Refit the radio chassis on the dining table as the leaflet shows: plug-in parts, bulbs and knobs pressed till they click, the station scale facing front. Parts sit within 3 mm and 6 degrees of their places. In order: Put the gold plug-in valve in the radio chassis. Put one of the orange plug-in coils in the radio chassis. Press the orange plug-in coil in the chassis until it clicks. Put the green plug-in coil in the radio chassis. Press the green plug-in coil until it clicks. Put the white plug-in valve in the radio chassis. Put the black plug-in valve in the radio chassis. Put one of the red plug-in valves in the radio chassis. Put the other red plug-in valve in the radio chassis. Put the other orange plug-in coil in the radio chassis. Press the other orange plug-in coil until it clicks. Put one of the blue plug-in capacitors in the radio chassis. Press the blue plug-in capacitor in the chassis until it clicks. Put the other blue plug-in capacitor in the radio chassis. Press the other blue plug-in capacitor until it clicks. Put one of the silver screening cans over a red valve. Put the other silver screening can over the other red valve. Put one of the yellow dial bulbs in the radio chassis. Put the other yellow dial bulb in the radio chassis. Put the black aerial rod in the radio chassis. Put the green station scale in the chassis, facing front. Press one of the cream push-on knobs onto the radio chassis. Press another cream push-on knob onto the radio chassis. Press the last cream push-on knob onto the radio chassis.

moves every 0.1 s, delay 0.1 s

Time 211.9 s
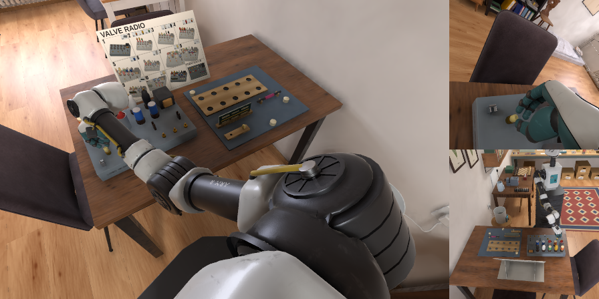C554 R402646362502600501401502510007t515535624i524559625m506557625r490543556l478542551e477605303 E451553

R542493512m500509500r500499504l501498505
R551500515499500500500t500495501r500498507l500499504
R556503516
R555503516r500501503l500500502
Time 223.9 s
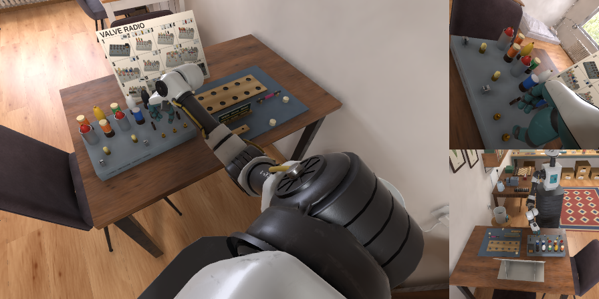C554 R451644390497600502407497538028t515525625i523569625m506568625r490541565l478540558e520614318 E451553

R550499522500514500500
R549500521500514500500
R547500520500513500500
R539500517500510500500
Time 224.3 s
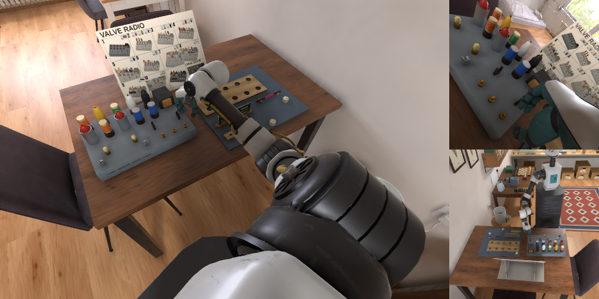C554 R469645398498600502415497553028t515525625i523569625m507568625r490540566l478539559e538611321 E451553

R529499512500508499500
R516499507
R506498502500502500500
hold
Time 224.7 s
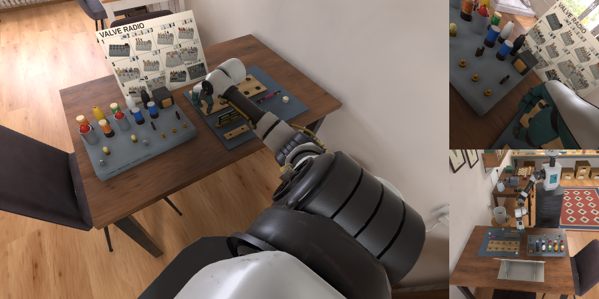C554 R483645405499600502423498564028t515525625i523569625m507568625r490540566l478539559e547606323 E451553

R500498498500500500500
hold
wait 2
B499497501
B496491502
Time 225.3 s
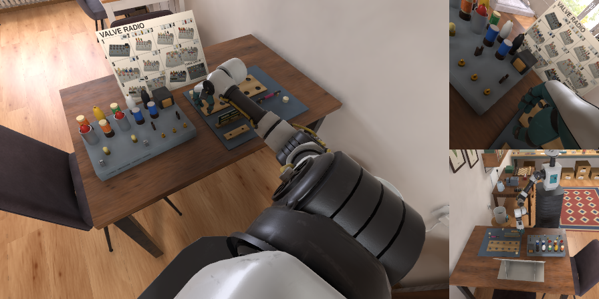C554 R484645405499600501423498564028t515525625i523569625m507568625r490540566l478539559e548606323 E451553

B493484504
R502499500 B489477506
B487472508
B485468510
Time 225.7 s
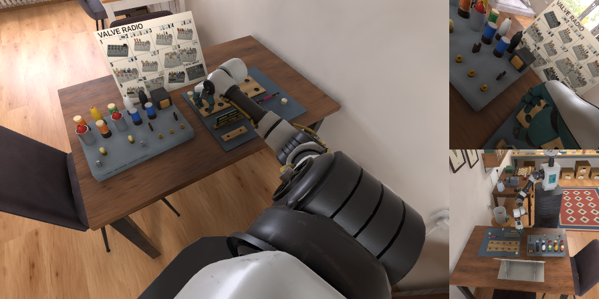C554 R485645405499600501423498564028t515525625i523569625m507568625r490540566l478539559e549606324 E451553

B484464511
B483462511
B482460511
B482460511
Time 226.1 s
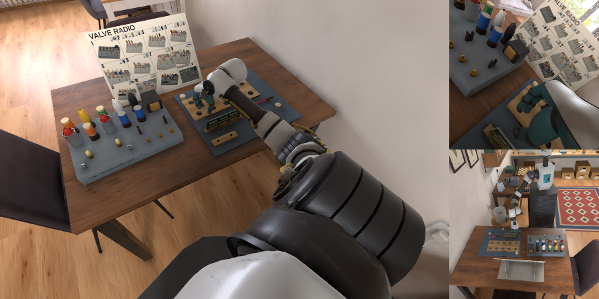C554 R484645405499600501423498564028t515525625i523569625m507568625r490540566l478539559e548606323 E451553

B482461511
B483463510
B485467509
B487472508
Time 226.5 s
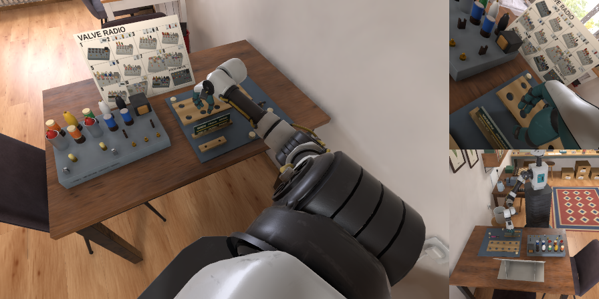C554 R483645405499600501423498564028t515525625i523569625m507568625r490540566l478539559e547606323 E451553

B489477507
B492483505
B495490503
hold
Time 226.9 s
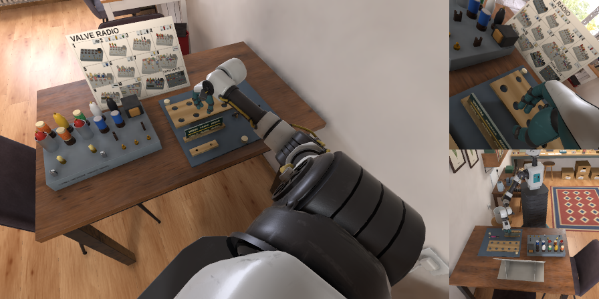C554 R483645404499600501423498564028t515525625i523569625m507568625r490540566l478539559e548606323 E451553

hold
hold
hold
hold
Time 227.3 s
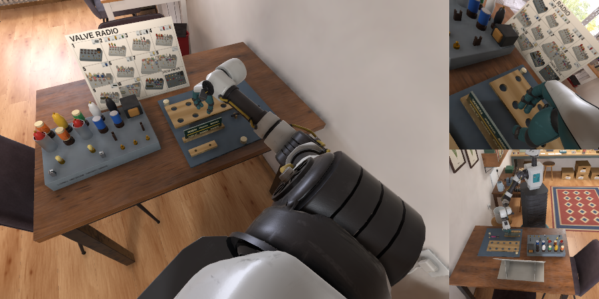C554 R483645404499600502423498564028t515525625i523569625m507568625r490540566l478539559e548606323 E451553

hold
hold
hold
R514500505500504500500
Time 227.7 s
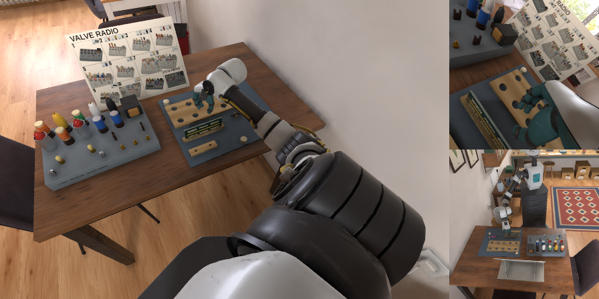C554 R484645405499600501423498564028t515525625i523569625m507568625r490540566l478539559e548606323 E451553

R530503513500508500500
R543508519500512500500
R547511521500513500500
R549514521499513499500
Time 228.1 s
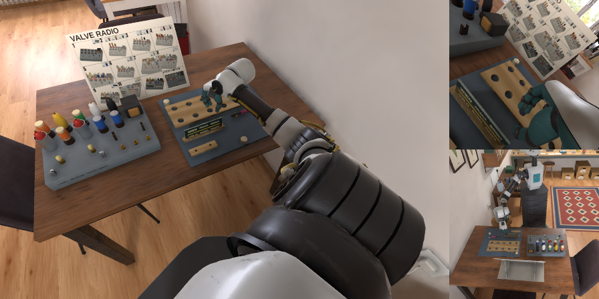C554 R494647410499600501430498571028t515525625i523569625m507568625r490540566l478539559e554602324 E451553

R549514522499513499500
R546515521500513500500
R544515520500513499500
R538513516500511499500
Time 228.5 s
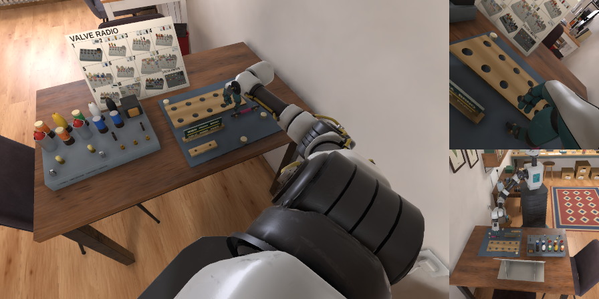C554 R513653419499600500444499583028t515525625i523569625m507568625r490540566l478539559e559598325 E451553

R529509512500508499500
R516504506
R505500501
R500498499501500500500
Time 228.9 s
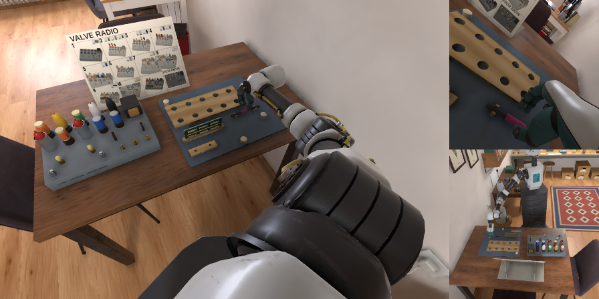C554 R525658424500600499454500589028t515525625i523569625m507568625r490540566l478539559e558597326 E451553

hold
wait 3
R499498498
hold
hold
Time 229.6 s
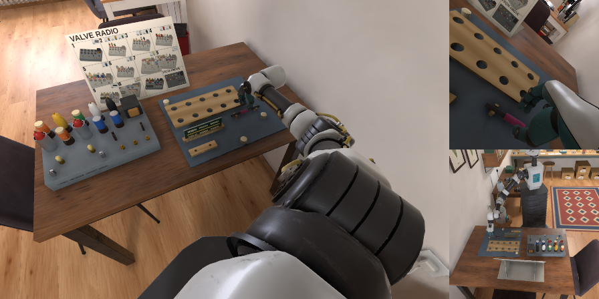C554 R525658424500600500454500589028t515525625i523569625m507568625r490540566l478539559e558597326 E451553

R499497498
hold
hold
hold
R501507499
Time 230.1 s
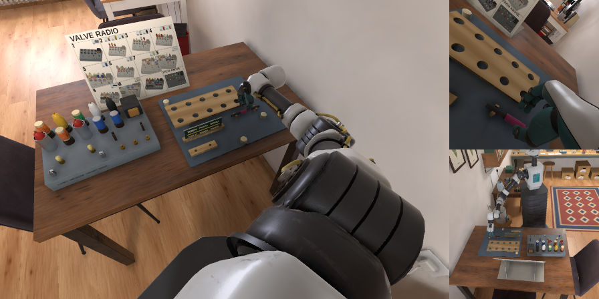C554 R525658424500600500454500589028t515525625i523569625m507568625r490540566l478539559e558597326 E451553

R501516499
R501519499
R500515500
hold
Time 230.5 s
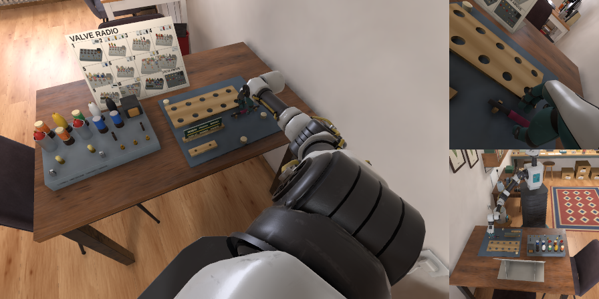C554 R526664425500600500454500589028t515525625i523569625m507568625r490540566l478539559e555599326 E451553

R500502498500501500500
hold
R500498498
hold
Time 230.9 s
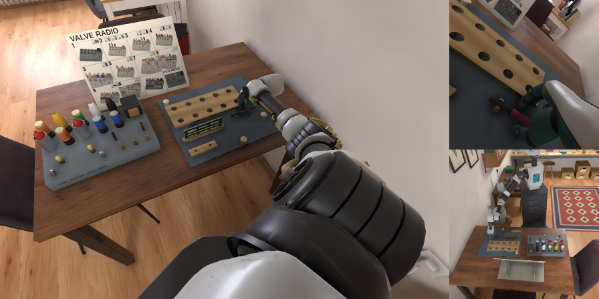C554 R526666425500600500454500589028t515525625i523569625m507568625r490540566l478539559e553600326 E451553

Rt500506500i500495500m500495500
hold
Rt500506500i500495500m500495500
Rt500506500i500495500m500495500
Rt500505500i500495500m500495500
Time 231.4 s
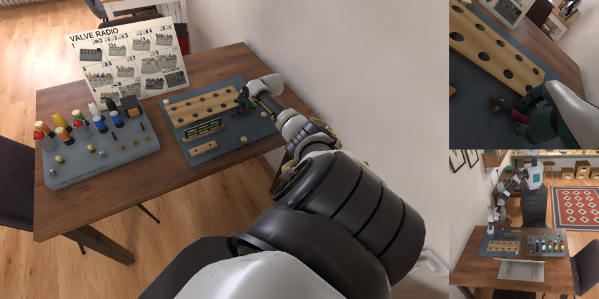C554 R526666425500600500454500589019t515530625i523564625m507564625r490540566l478539559e553600326 E451553

Rt500506500i500494500m500495500
Rt500501500i500494500m500499500
Rt501509497i500497498m499496498r500500499l501500500
Rt501517494i499494497m499493497r500500497l501500498
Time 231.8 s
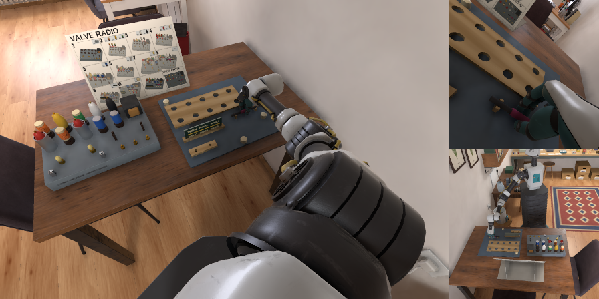C554 R525666425500600500454500589011t515533626i524559626m507560626r490540566l478539559e553600326 E451553

Rt502523491i498492496m499491495
R499490498t502521492i498491497r500500497l501500497
R496476497i498490496m500490495r500500497
R488469495m500490496r500500497l501500498
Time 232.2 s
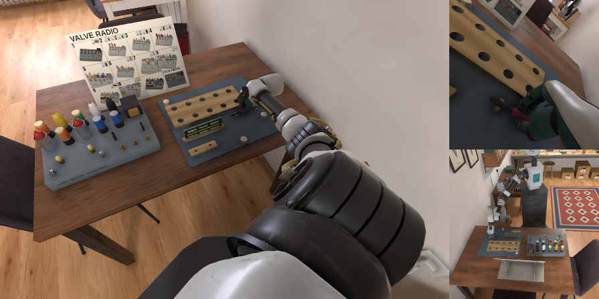C554 R525666425500600500454500589008t515536624i524559625m506559625r490540564l479539557e553600326 E451553

R476474490r500500497l500500498
R463482485500499500500
R451487481r500501497l500500498
R445489480
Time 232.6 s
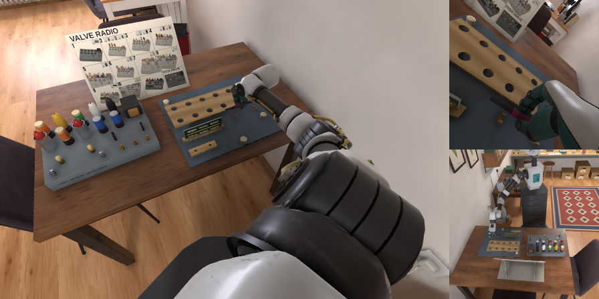C554 R517656422500600500454500589008t515536624i523559625m506559625r490540560l479540554e557599325 E451553

R444490479r500501498l500501498
R444489479
R443489479r499501498
R444489479500499500500
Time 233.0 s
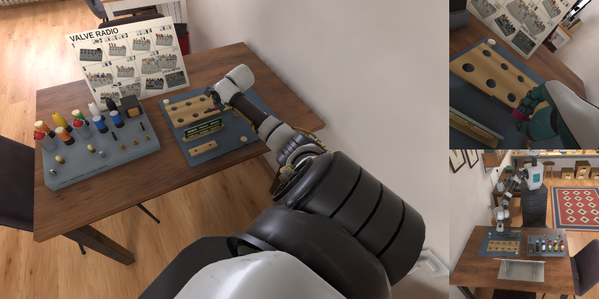C554 R495652414500600500454500589008t515536624i523559625m506559625r490541557l479540552e546608322 E451553

R444489479r500501499l500501499
R444489479
R444489479
R444490479
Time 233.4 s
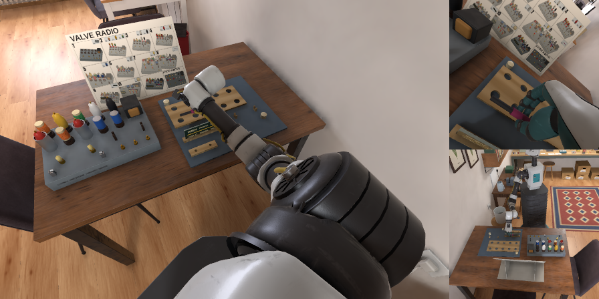C554 R476649407500600500453500588008t515536624i523559625m506559625r490542556l478541551e527614318 E451553

R445490479500499500500
R444489479
R445489479
R444489479
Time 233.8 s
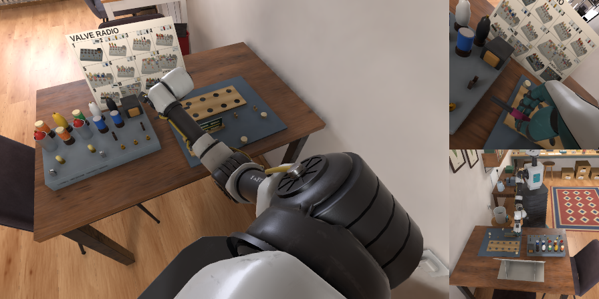C554 R451645398500600500452500588008t515536624i523559625m506559625r490542556l478541551e507615313 E451553

R444489478
R445489479
R449490480
R456495483501499500500
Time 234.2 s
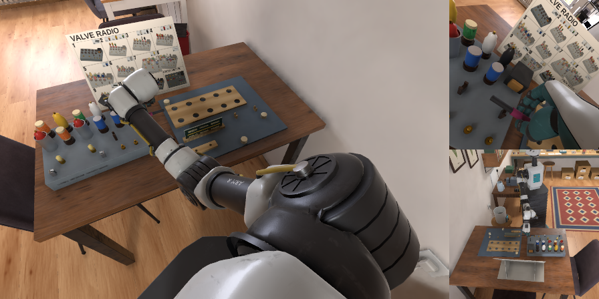C554 R428642390500600500452500588008t515536624i523559625m506559625r490542556l478541551e488611307 E451553

R467503487
R480514491
R491522495
R497521498
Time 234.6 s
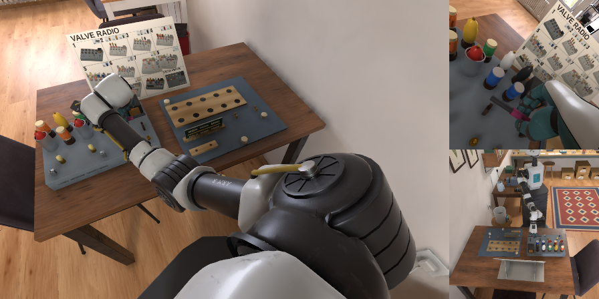C554 R415643385500600500452500587008t515536624i523559625m506559625r490542556l478541551e479605304 E451553

R500511499
hold
hold
hold
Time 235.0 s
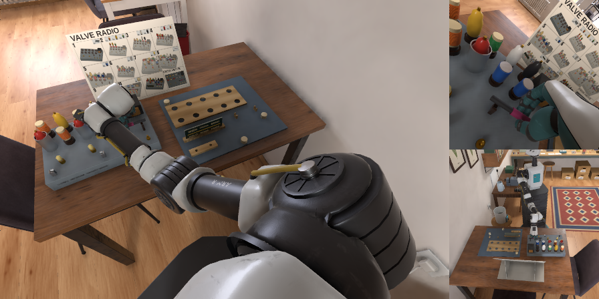C554 R414649385500600500452500587008t515536624i523559625m506559625r490542556l478541551e479606303 E451553

hold
hold
hold
R501498499
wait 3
R500500498499500500500
R500502497499499501500
R501504497
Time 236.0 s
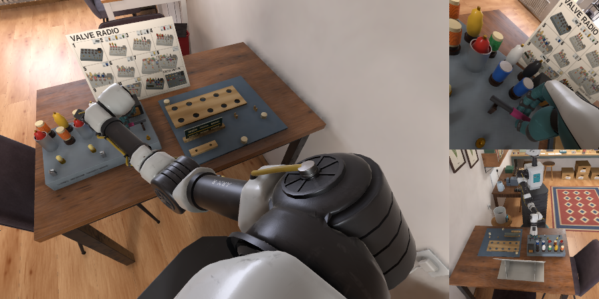C554 R414650385500600500452500587008t515536624i523559625m506559625r490542556l478541551e479606304 E451553

R501505498
R500505499
R500504499
R500503499
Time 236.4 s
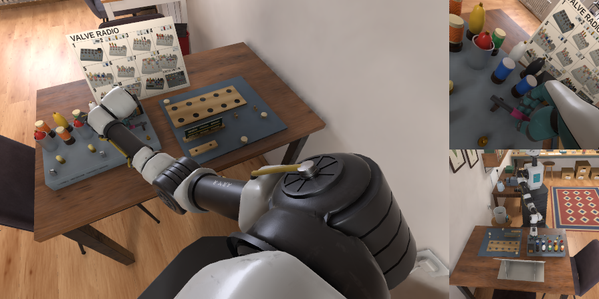C554 R414653384499600499451500587008t515536624i523559625m506559625r490542556l478541551e479606303 E451553

R501503498
R500501498
hold
hold
R500489499
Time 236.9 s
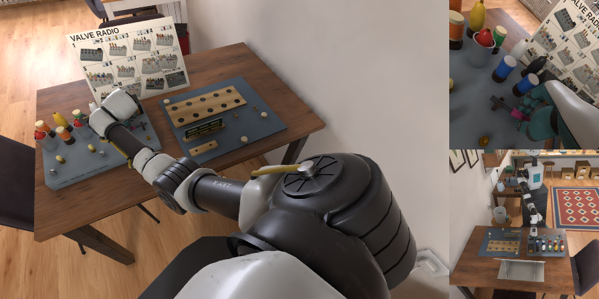C554 R414654384499600500451500587008t515536624i523559625m506559625r490542556l478541551e479607303 E451553

R500481499
R500482499
R500491498
hold
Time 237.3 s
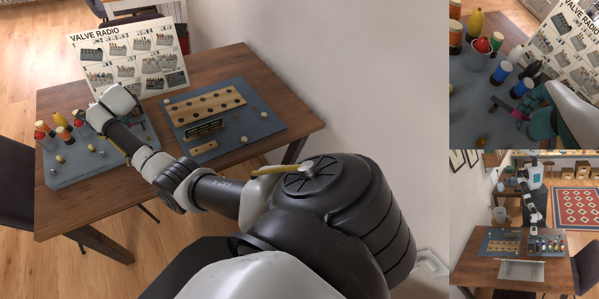C554 R414650384499600499451500587008t515536624i523559625m506559625r490542556l478541551e479606303 E451553

hold
hold
R501500500500499501500
R501503500499499502500
R501505500
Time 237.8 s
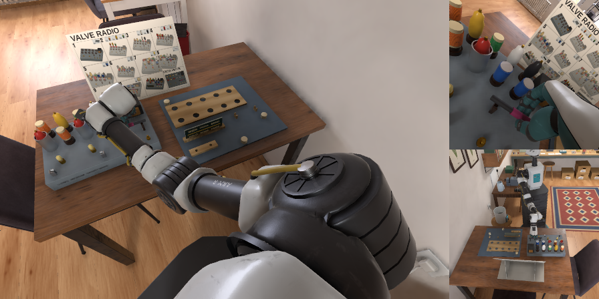C554 R414650385498600499450500587008t515536624i523559625m506559625r490542556l478541551e479606304 E451553

R500505499
R500505498
R500504498
R500504498
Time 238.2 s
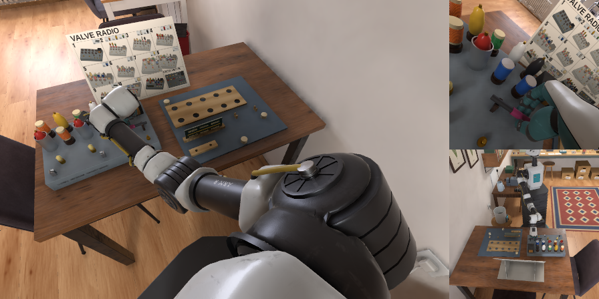C554 R414653385497600498450500587008t515536624i523559625m506559625r490542556l478541551e480607304 E451553

R500503499
hold
hold
Rt502515495i499493498m499492497
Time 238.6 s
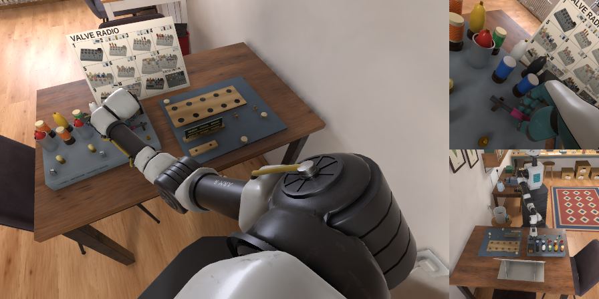C554 R414654385497600498450500587008t515536624i523559625m506559625r490542556l478541551e480607304 E451553

Rt500505498i500497499m500497499
Rt500499500i500501500m500501500
Rt500497500i500503500m500503500
Rt500496500i500505500m500505500
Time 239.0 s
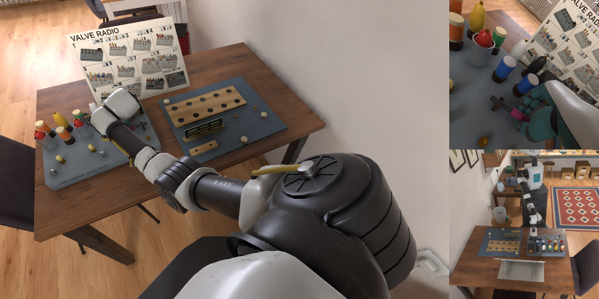C554 R414654385497600498450500587010t515535624i524560625m506559625r490542556l478541551e480607304 E451553

Rt500490500i500510500m500509500r500500503l500500503
Rt500492500i500506500m500506500r500499504l500499503
Rt500495500r500498507l501498506
Rt500499500l500499503
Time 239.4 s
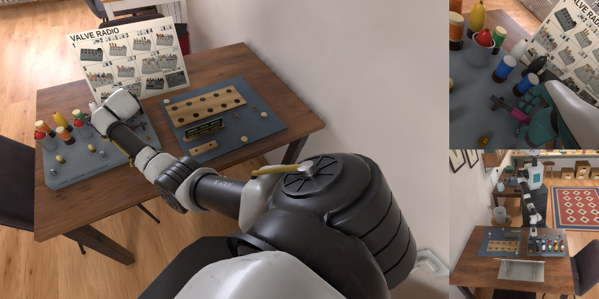C554 R414654385497600498450500587027t515526625i524569625m506568625r490541559l478541554e480607304 E451553

Rr500500504l500500503
R500496499r500500502l500500502
R502484499r500500502
R506472500
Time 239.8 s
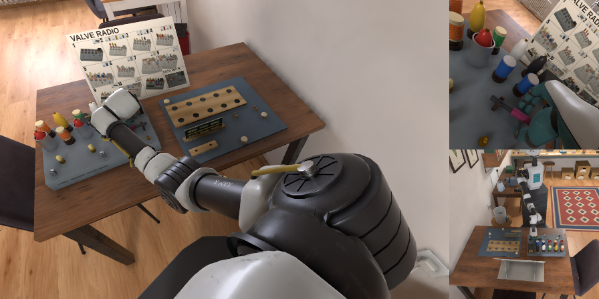C554 R414654385497600498450500587028t515525625i524569625m506568625r490540565l478540558e480607304 E451553

R517470501501500500500l501500501
R529478503501500500500
R543489505502500500500l500499501
R552495507502500501500
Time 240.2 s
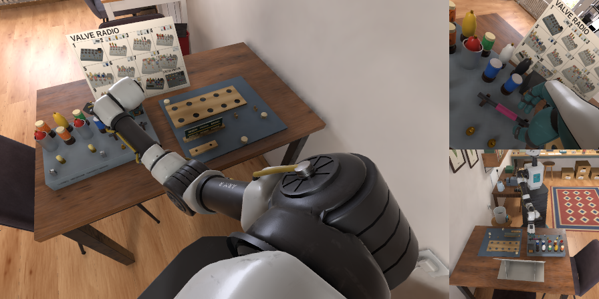C554 R420645386497600499450499587028t515525625i524569625m506568625r490540566l479540559e484610304 E451553

R556500507502500501500
R557501507502500500500
R557502507502501500500
R557502507503501500500
